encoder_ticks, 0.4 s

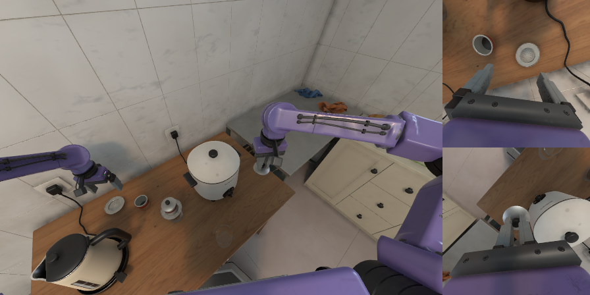R joints 123 54 62 118 -44 -98 87, 440 -200 1063, 0 0 -100, 0 100 0, 16. L joints 132 47 9 91 -38 -57 24, 500 435 915, -1 -1 -100, 0 100 -1, 94. Torso joints 806. Base. Camera 129 -9 1520, 67 -8 -74, -12 -99 0
3446,2662,2756,3386,1551,934,3043,16,3546,2583,2155,3081,1616,1401,2322,94,806,0,0,2048

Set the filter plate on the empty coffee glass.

3445,2665,2755,3387,1549,936,3041,9,3324,2607,2225,2947,1591,1503,2217,94,807,0,0,2048
